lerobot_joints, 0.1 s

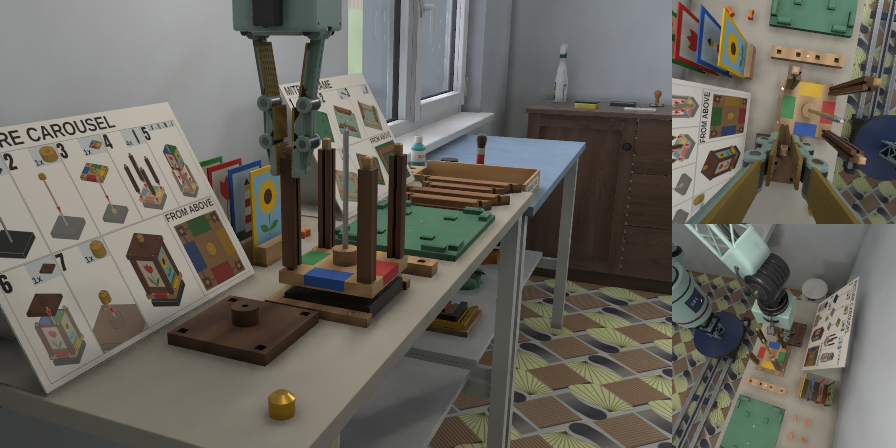R joints 12 38 102 0 40 78, 782 -159 211, 0 0 -100, -100 0 0, 19. Torso joints 144. Camera 329 661 384, 41 -87 -27, -91 -43 0
{"j1.pos": 12.0, "j2.pos": 37.5, "j3.pos": 102.4, "j4.pos": 0.1, "j5.pos": 40.2, "j6.pos": 77.7, "grip.pos": 11, "t1.pos": 144.2}

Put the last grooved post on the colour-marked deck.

{"j1.pos": 12.0, "j2.pos": 37.9, "j3.pos": 102.6, "j4.pos": 0.0, "j5.pos": 39.6, "j6.pos": 77.8, "grip.pos": 5, "t1.pos": 144.2}
